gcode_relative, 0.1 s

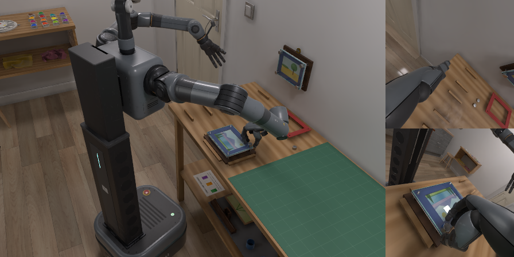R 361 -436 859, 2 0 -100, -2 100 0, 29, tips 17 23 124, 26 69 125, 6 68 125, -13 40 62. L 626 -21 1029, -9 -86 -50, -65 -33 68, 27, tips 58 -103 74, 33 -140 101, 6 -153 101, -22 -144 97. Base. Camera -678 -1082 1867, 56 55 -61, 70 -71 0

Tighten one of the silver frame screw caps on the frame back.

T1 G91 G1 X0.0 Y0.0 Z0.0 A-0.2 B-0.1 C11.5 S27.1
T1 M100 (ring) 0.3 0.3 1.0
T2 G91 G1 X0.0 Y0.0 Z0.0 A0.0 B0.0 C0.0 S26.2
